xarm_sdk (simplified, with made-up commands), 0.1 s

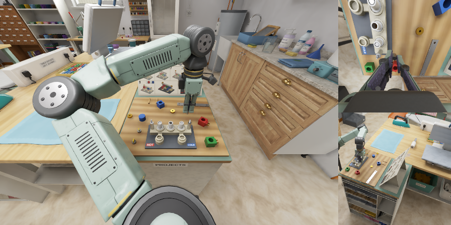R 605 -82 121, 1 -1 -100, 100 0 1, 10. Base. Head 0 43. Camera 239 0 434, 73 0 -68, 0 -100 0
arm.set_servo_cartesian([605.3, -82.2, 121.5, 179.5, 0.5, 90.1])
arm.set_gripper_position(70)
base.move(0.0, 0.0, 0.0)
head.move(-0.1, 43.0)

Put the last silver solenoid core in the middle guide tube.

arm.set_servo_cartesian([580.4, -45.2, 126.5, 180.0, 0.2, 90.1])
arm.set_gripper_position(51)
base.move(0.0, 0.1, 0.0)
head.move(-0.2, 43.0)
